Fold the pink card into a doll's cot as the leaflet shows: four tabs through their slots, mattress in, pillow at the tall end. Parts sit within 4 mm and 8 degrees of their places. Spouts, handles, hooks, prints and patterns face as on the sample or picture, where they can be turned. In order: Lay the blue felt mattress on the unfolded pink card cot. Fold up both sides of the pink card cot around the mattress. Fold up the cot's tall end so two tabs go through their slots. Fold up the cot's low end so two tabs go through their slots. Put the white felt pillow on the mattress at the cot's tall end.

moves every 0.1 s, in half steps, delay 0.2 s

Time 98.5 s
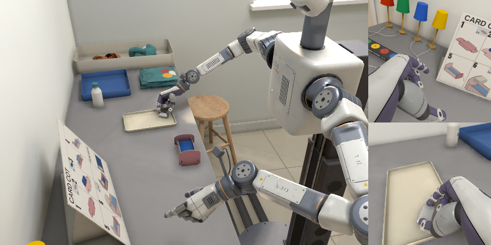C533 R470721612479576439406500533016t516525624i515568625m507544571r490540563l479539556e574646648 L492688428438564545559501581056t515502624i515405626m506456574r490460566l478461559e597645373

Rt500505499i500496499m500500497l500501498
Rr499501498
Rt499506499i500495499m500501498
Rt500507499i501494499l500501499
R500492500m500501498r500501499
R500478500
R500464500t500505499i500495499r500501499
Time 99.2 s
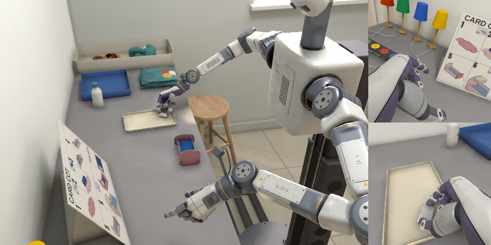C533 R470721612479576439406500533016t516525624i516567625m507545566r490541559l478541553e574646648 L492688428438564545559501581056t515502624i515405626m506456574r490460566l478461559e597645373

R500456498t500503499i500497499m500499501r500501500
R502454492m500499502r500500501l500499501
R502454488500498500500m500499502
R508452474500494500500m500500502r500500501l501499502e514482504
R516442456500492500500e538516502
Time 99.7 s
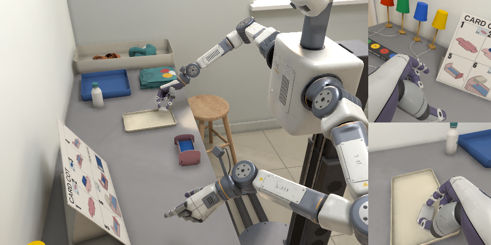C533 R470711611479576439406500533015t516525624i515568625m507544566r490542559l478541553e572634650 L492688428438564545559501581056t515502624i515405626m506456574r490460566l478461559e597645373

R522442442500490500500e548536500
R528460428500488500500e538548496 Le496494498
R528480418500486500500e522544494
R526492416500484500500t500504499i500496499
R526496418500484500500t500503500i500497500
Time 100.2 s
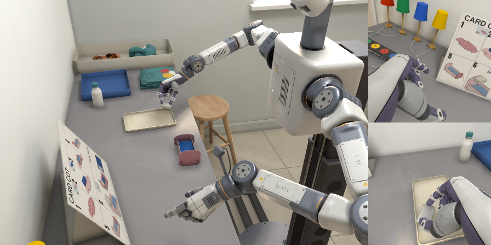C533 R476699597484577438403500525015t516525624i515568625m507544567r490542560l479540555e580637650 L492688428438564545559501581056t515502624i515405626m506456574r490460566l478461559e597644373

R528500420500484500500
R528502424498486500500
R526502428498486500500r500500501
R524502430500488500500
R524504428500488500500
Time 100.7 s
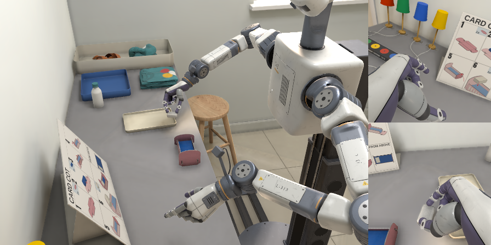C533 R483698577492577436401499512015t516526624i515568625m507544567r490542560l479540555e578641649 L492688428438564545559501581056t515502624i515405626m506456574r490460566l478461559e597644373

R524504428500486500500
R526504428500486500500
R526504428500486500500
R526506428500488500500
R524504430500488500500
